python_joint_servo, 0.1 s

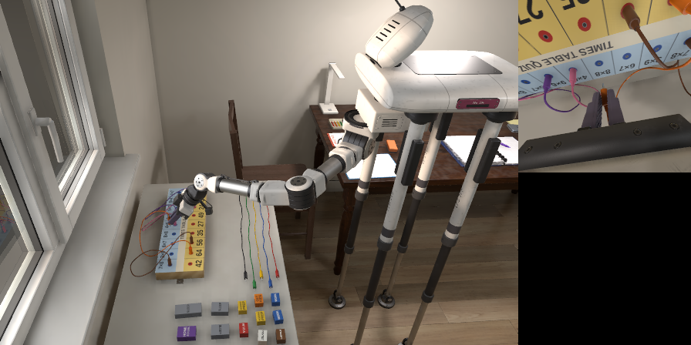R joints -50 86 100 84 -61 -49 -46, 946 74 875, 61 -2 -79, 2 100 0, 11. Torso joints 673. Base. Camera 735 1275 1907, -8 -82 -56, -100 8 2
arm.servo_j([-0.865, 1.497, 1.751, 1.461, -1.056, -0.862, -0.796])
arm.gripper.move(0.011)
torso.move(0.673)
base.move(0.000, 0.000, 0.000)

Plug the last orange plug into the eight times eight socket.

arm.servo_j([-0.878, 1.454, 1.781, 1.473, -0.996, -0.839, -0.827])
arm.gripper.move(0.000)
torso.move(0.674)
